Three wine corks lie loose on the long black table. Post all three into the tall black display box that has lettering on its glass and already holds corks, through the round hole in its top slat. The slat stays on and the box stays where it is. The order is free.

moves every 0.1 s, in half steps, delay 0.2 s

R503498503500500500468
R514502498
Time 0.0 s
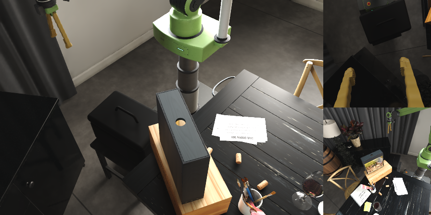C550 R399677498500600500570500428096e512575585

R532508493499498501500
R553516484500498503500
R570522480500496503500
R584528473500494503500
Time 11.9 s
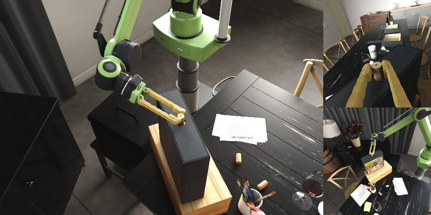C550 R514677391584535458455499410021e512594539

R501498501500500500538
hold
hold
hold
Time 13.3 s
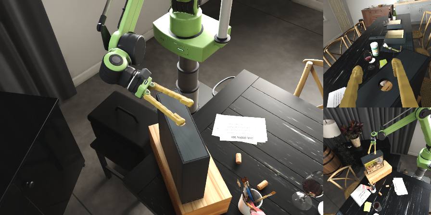C550 R521672392582543463460497408064e516591542

R607514511504478529500
R606528510504478529500
R602540508503478530500
R599548508503478530500
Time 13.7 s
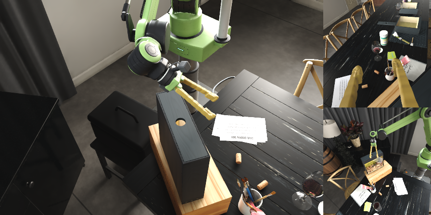C550 R543672395576561477475494403064e526588544

R592558506503478530500
R586566503500476530500
R582572501498478531500
R576576501498478531500
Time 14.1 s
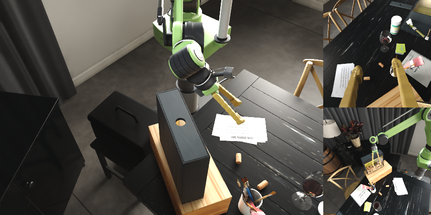C550 R564683396563577490493493400064e536589540

R571580498497478530500
R565584495496480531500
R560588495496482531500
R556590493496482531500
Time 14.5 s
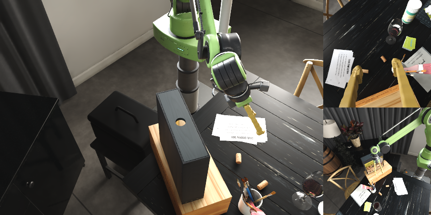C550 R581700396545589498513492401064e545594533

R550596490494482529500
R547596490493482531500
R543596491493482531500
R539598489491484529500
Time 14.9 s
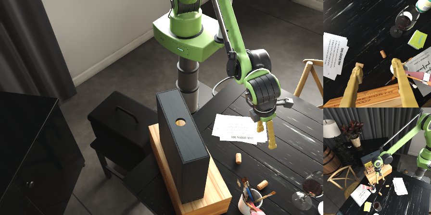C550 R593721394523597499528492404064e556602525

R533600486491484529500
R529602487490484531500
R525604486490486531500
R519600485491488529500
